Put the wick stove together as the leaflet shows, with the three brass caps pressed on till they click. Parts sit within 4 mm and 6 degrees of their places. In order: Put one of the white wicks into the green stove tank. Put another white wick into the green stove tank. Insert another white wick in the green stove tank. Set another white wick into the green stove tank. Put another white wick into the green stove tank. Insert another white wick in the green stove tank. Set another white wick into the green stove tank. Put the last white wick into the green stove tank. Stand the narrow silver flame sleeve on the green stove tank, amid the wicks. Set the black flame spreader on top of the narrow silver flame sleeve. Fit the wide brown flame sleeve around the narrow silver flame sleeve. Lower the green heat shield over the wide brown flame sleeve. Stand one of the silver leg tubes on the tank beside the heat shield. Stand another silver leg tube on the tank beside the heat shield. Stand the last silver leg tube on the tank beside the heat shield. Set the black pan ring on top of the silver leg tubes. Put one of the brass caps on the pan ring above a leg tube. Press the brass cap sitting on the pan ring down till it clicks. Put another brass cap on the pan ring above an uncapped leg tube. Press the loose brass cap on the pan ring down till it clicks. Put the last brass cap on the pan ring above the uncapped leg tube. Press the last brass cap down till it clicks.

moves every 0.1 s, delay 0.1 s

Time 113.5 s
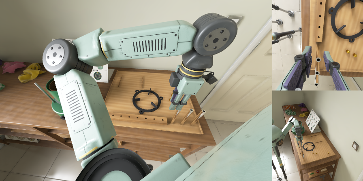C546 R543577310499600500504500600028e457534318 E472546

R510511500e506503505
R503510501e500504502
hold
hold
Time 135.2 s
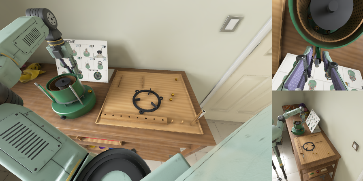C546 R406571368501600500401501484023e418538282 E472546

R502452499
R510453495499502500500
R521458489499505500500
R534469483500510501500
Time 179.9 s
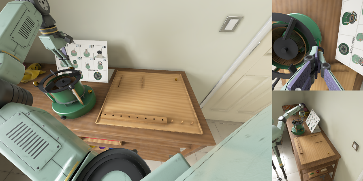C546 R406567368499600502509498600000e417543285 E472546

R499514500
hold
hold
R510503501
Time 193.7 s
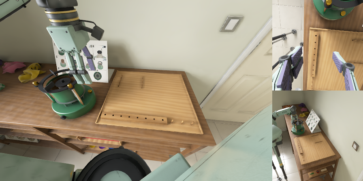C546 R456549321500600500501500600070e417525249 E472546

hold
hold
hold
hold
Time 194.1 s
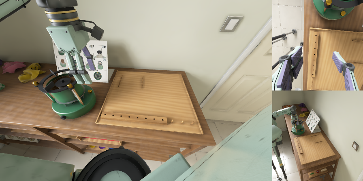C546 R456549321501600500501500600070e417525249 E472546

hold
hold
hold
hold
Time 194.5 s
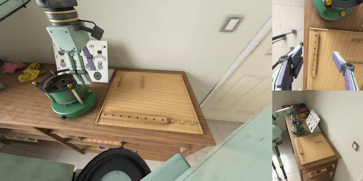C546 R456549321501600500501500600070e417525249 E472546

done
